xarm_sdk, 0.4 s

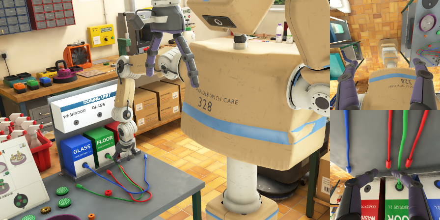R 47 -671 861, -12 -47 -88, 97 -25 0, 30, tips 0 -23 146, 0 23 146. L 340 65 1463, 0 0 -100, 0 -100 0, 126, tips 0 75 146, 0 -74 147. Base. Camera 820 631 1660, -59 -73 -35, -76 65 -7
right.set_servo_cartesian([46.6, -670.6, 861.1, 179.9, 28.8, 75.2])
right.set_gripper_position(202)
right.move_thumb(0.0, -23.5, 145.9)
right.move_index(0.0, 23.2, 146.4)
left.set_servo_cartesian([340.5, 65.4, 1462.9, -179.9, 0.2, 0.0])
left.set_gripper_position(850)
left.move_thumb(0.0, 74.6, 146.0)
left.move_index(0.0, -74.1, 146.5)
base.move(0.0, 0.0, 0.0)

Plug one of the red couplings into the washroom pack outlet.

right.set_servo_cartesian([45.8, -687.1, 840.3, 179.8, 29.0, 77.8])
right.set_gripper_position(111)
right.move_thumb(0.0, -14.1, 143.7)
right.move_index(0.0, 11.0, 143.1)
left.set_servo_cartesian([340.1, 65.1, 1462.9, -179.8, 0.2, 0.0])
base.move(0.1, 0.0, 0.0)
